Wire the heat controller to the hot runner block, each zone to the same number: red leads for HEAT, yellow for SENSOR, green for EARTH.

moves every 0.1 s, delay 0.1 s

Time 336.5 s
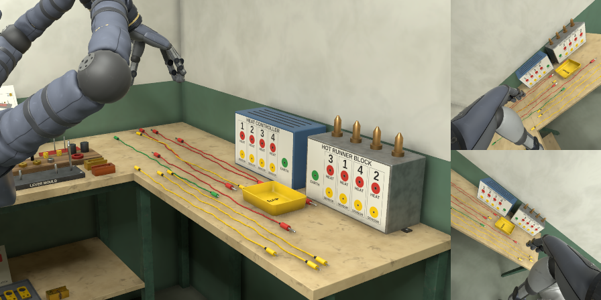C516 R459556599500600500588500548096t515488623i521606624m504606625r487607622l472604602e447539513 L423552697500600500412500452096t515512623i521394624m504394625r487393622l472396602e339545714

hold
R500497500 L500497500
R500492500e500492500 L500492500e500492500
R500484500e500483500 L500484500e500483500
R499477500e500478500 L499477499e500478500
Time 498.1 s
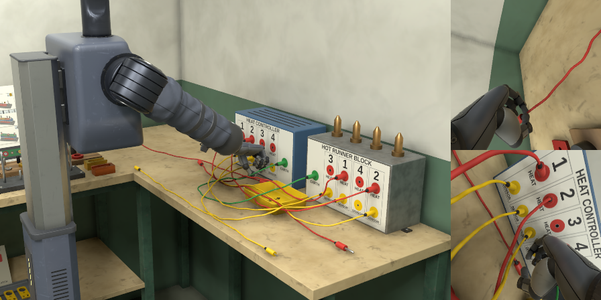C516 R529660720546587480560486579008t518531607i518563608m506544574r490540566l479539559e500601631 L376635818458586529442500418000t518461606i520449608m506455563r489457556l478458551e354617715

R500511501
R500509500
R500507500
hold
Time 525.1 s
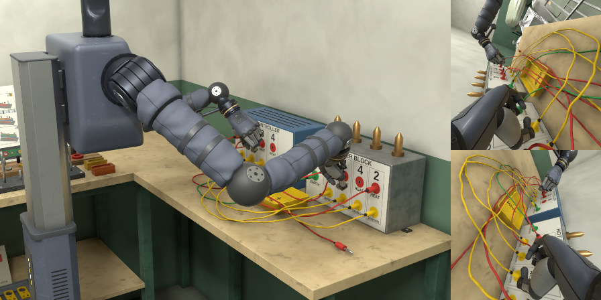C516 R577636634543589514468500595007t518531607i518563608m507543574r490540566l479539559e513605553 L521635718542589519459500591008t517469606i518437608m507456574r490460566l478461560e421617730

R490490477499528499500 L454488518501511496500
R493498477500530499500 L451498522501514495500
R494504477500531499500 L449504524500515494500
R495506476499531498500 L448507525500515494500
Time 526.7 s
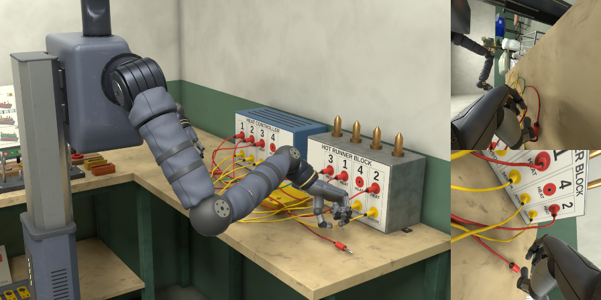C516 R572656603518585451594500535007t518531607i518563608m507543574r490540566l479539559e492623554 L480657742565575490515500599008t517469606i518437608m507456574r490460566l478461560e387616736

hold
R500500500500500500500 L500499500
hold
R500500500
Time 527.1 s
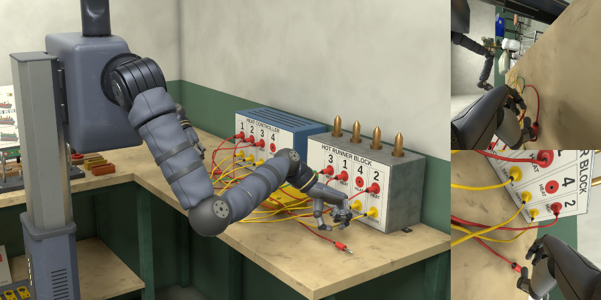C516 R572657603518585451594500534007t518531607i518563608m507543574r490540566l479539559e492624555 L481657742565575490515500599008t517469606i518437608m507456574r490460566l478461560e388616735

hold
R500500499 L501501500
R500502499 L503504500500499500500
R500506499500501500500 L506507500500498499500
R499509500 L510511500500498499500
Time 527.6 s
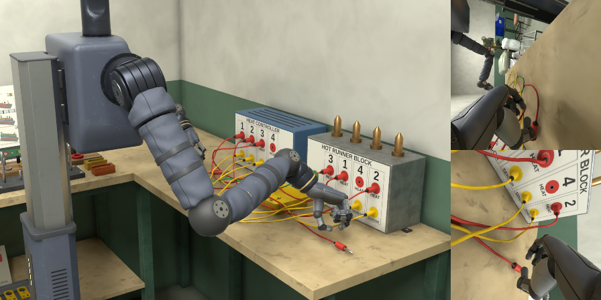C516 R572657603518585451594500534007t518531607i518563608m507543574r490540566l479539559e492624555 L481658743565575490514500599008t517469606i518437608m507456574r490460566l478461560e388616735

R499511499500501500500 L512513501500498499500
R499513499500501500500 L512513501500498499500
R499514499500501500500 L510511500501498500500
R499513499500501500500 L508509500
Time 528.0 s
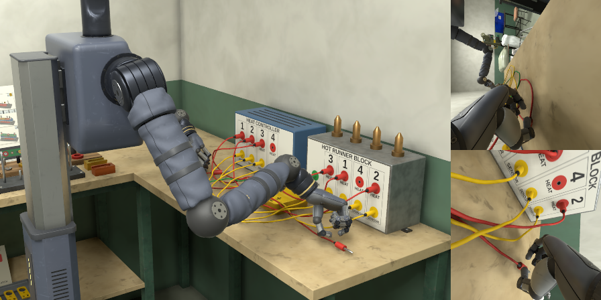C516 R572661602517585451595500532007t518531607i518563608m507543574r490540566l479539559e490625555 L486663743567574492512501599008t517469606i518437608m507456574r490460566l478461560e392618734

R499509500 L506506501
R499506500 L503503501
R500503500 L501501500
hold
